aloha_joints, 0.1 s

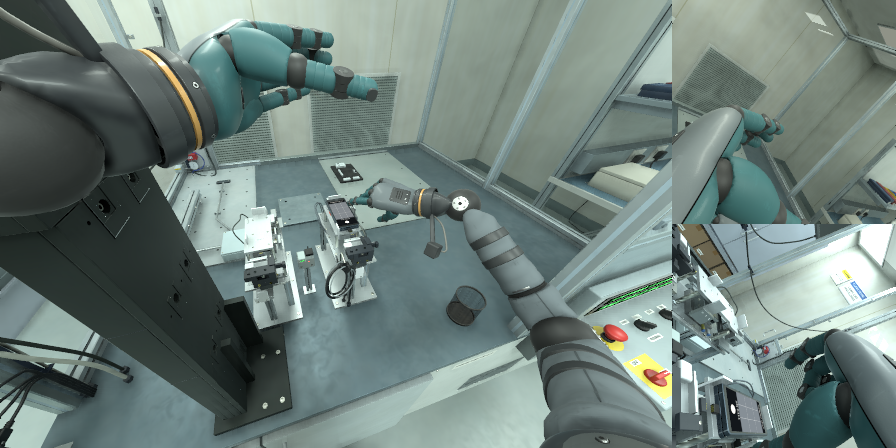R joints 34 51 -13 93 94 -50 -66, 565 -234 341, 68 18 -72, 31 81 50, 55, tips 15 -1 124, 15 94 125, 6 44 74, -10 40 66, -21 39 60. L joints 152 36 -114 122 20 -24 -163, 385 -103 665, 6 -99 -9, -98 -4 -21, 96, tips 15 12 123, 21 -106 124, 4 -106 125, -13 -107 122, -28 -104 102. Torso joints 751. Camera 137 -26 683, 74 -22 -63, -28 -96 0
[2.644, 0.620, -1.993, 2.127, 0.353, -0.415, -2.845, 1.00, 0.015, 0.012, 0.123, 0.021, -0.106, 0.124, 0.004, -0.106, 0.125, -0.013, -0.107, 0.122, -0.028, -0.104, 0.102, 0.594, 0.885, -0.222, 1.628, 1.633, -0.874, -1.144, 0.57, 0.015, -0.001, 0.124, 0.015, 0.094, 0.125, 0.006, 0.044, 0.074, -0.010, 0.040, 0.066, -0.021, 0.039, 0.060, 0.751]

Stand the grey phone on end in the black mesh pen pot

[2.644, 0.621, -1.992, 2.127, 0.353, -0.414, -2.845, 1.00, 0.015, 0.012, 0.123, 0.021, -0.106, 0.124, 0.004, -0.106, 0.125, -0.013, -0.107, 0.122, -0.028, -0.104, 0.102, 0.774, 0.783, -0.365, 1.466, 1.557, -0.977, -1.410, 0.57, 0.015, -0.001, 0.124, 0.015, 0.094, 0.125, 0.006, 0.044, 0.074, -0.010, 0.041, 0.066, -0.021, 0.039, 0.060, 0.751]
